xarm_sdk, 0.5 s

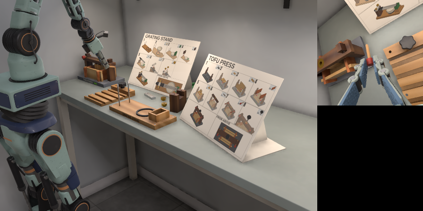R 523 64 149, 54 9 -84, -32 -90 -30, 16. Base. Camera -738 -1237 612, 74 56 -37, 59 -81 -5
arm.set_servo_cartesian([523.3, 64.4, 149.4, -160.4, -27.2, -28.7])
arm.set_gripper_position(99)
base.move(0.0, 0.0, 0.0)

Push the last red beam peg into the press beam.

arm.set_servo_cartesian([516.5, 121.1, 146.1, -148.8, -40.2, -31.6])
arm.set_gripper_position(51)
